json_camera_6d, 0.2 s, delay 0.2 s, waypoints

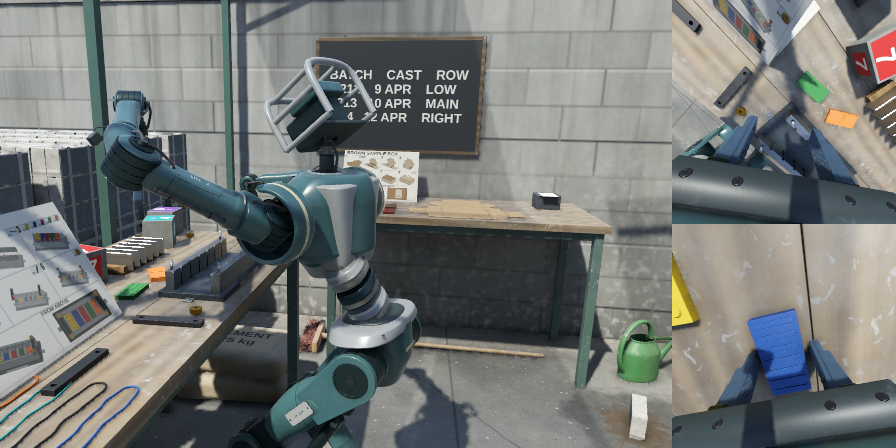R -317 53 1927, -1 98 21, -99 -4 11, 61. L -477 -72 1235, -1 98 21, -42 -20 88, 64. Base. Camera 475, 2 -98 -21
{"right": {"position": [-0.317, 0.053, 1.927], "rotation": [-0.111, 0.210, -0.971, -0.994, -0.036, 0.106], "gripper": 0.061}, "left": {"position": [-0.477, -0.072, 1.235], "rotation": [-0.906, 0.082, -0.416, -0.424, -0.197, 0.884], "gripper": 0.064}, "base": [0.000, 0.000, 0.000]}

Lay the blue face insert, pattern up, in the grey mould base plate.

{"right": {"position": [-0.317, 0.054, 1.927], "rotation": [-0.111, 0.206, -0.972, -0.994, -0.032, 0.107], "gripper": 0.021}, "left": {"position": [-0.477, -0.071, 1.235], "rotation": [-0.906, 0.082, -0.416, -0.424, -0.196, 0.884], "gripper": 0.064}, "base": [-0.001, 0.000, 0.001]}
